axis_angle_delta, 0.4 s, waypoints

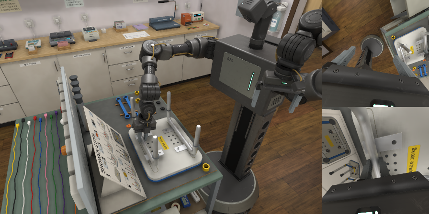R 611 -139 81, 17 -3 -98, -97 15 -18, 21. L 302 280 437, 0 0 -100, 64 -76 0, 110. Base. Camera 937 553 876, -43 -67 -61, -84 54 -1

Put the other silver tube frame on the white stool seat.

right position: 0.0 -0.1 -0.9; rotation: 0.01 0.40 -0.92 0.7; gripper: 0.0
left position: 0.0 0.0 0.0
base: 0.0 0.0 0.0
